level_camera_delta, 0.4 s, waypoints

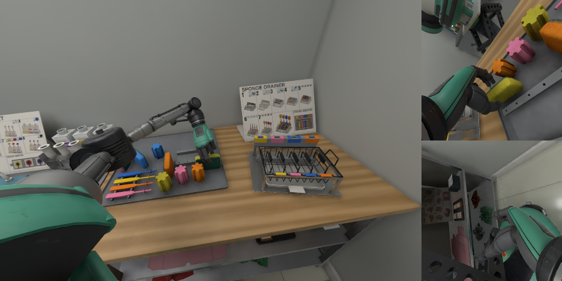R 192 702 -205, -42 9 90, 68 69 25, 96, tips 15 -12 123, 21 106 124, 4 106 125, -13 107 122, -28 104 102. L -48 407 458, 27 96 1, -8 1 100, 46, tips 15 -16 124, 23 -77 125, 6 -77 125, -10 -40 66, -21 -39 60. Base. Head 32 28. Camera 1285, -5 58 81, 100 8 0

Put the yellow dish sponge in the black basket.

R500499500t500500500i500500500m500500500r500500500l500500500 L500505500501499500499t500498500i500501500m500501500r500500500l500500500 B500500500 E499500
